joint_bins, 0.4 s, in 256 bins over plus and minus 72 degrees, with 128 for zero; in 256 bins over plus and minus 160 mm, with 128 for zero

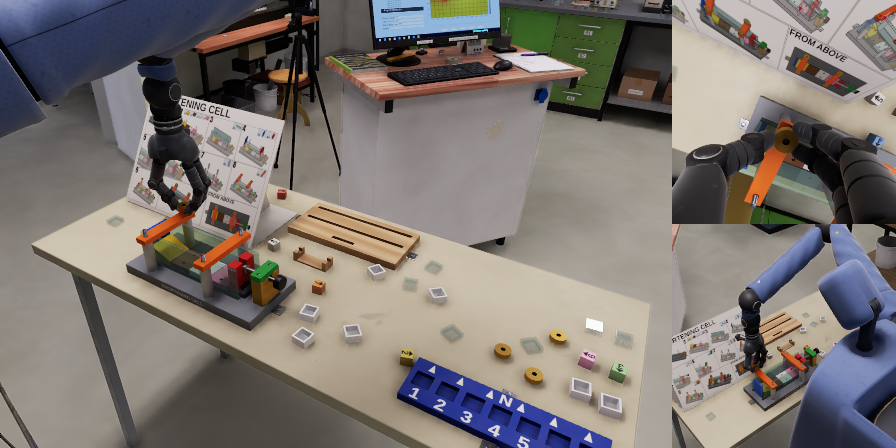R joints 109 25 -120 119 -64 4 -107, 630 -73 137, 0 -2 -100, 31 -95 2, 19, tips 0 -21 176, 15 19 177, -15 20 178. Torso joints 786. Base. Camera -103 -864 727, 75 40 -53, 48 -88 2

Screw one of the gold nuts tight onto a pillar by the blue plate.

124 130 133 127 124 128 200 7 128 128 128 128 128 128 128 128 128 128 128 128 128
